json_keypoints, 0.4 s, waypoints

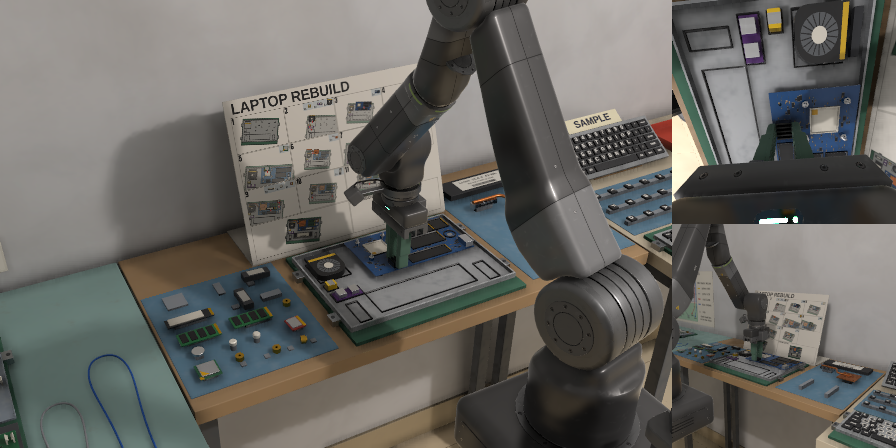R 505 23 34, 0 1 -100, 100 1 0, 22. Base. Camera -507 653 835, 76 -38 -52, -45 -89 -1
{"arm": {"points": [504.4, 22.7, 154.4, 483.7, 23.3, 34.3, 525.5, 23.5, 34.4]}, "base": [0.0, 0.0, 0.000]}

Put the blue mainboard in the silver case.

{"arm": {"points": [504.0, 23.0, 149.3, 494.4, 23.4, 29.3, 514.4, 23.5, 29.4]}, "base": [0.2, 0.1, 0.000]}
